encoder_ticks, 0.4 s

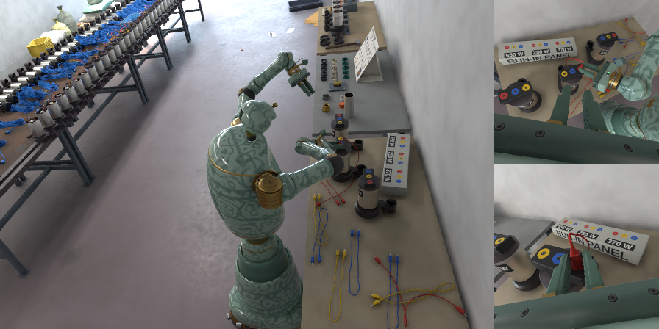R joints 91 -13 -106 89 51 -108 139, 518 160 246, 92 13 -36, 15 -99 1, 20. L joints 95 77 -50 101 153 -106 11, 450 338 478, 37 -59 -72, -84 -54 1, 19. Torso joints 334. Base. Camera -113 -1324 1428, 8 79 -61, 96 -23 -17
3089,1902,843,3058,2628,817,3633,20,3133,2919,1478,3202,3785,839,2168,19,334,0,0,2048

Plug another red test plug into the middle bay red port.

3090,1917,899,3157,2721,686,3675,20,3131,2920,1478,3202,3784,841,2166,19,335,0,0,2048
